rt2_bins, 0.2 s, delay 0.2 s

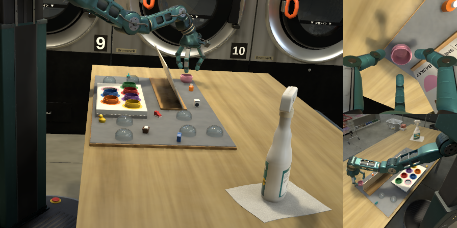R 327 577 78, 0 0 -100, -70 -72 0, 66, tips 0 -41 153, 36 21 152, -35 20 152. Base. Camera 1205 -1396 560, -41 86 -31, 89 45 8

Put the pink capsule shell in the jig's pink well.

0 126 125 114 128 128 128 142 128 128 128 128 128 128 128 128 128 128 128 128
